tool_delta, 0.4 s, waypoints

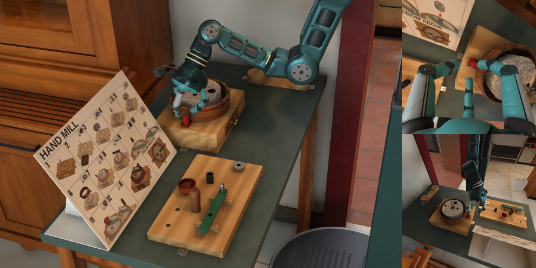R -100 838 1342, -23 95 18, 49 -4 87, 40, tips 0 -29 152, 24 14 152, -24 14 152. Base. Camera 1785, -3 57 82, 100 6 0

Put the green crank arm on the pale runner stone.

R497451496519500549505t500498500i503501500m497501500 B500500500
